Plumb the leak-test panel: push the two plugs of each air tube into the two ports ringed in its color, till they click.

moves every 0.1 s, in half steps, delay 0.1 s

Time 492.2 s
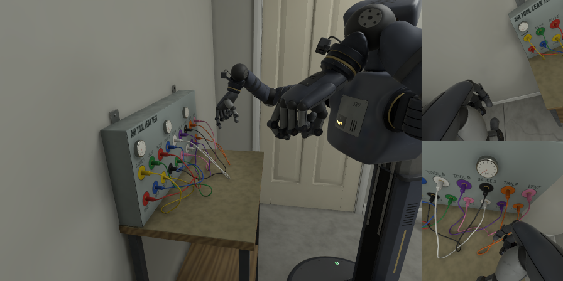C521 R513579516517585450422542546049t515503624i515591625m506544574r490541566l478539559e573567581 L538545367500600500599500515011t518472606i517434608m506457574r490460566l478461559e608541322

hold
hold
hold
hold
hold
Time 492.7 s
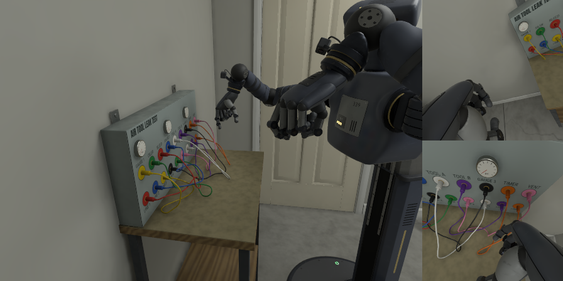C521 R513579516517585450422542546049t515503624i515591625m506544574r490541566l478539559e573567581 L538545367500600500599500515011t518472606i517434608m506457574r490460566l478461559e608541322

done
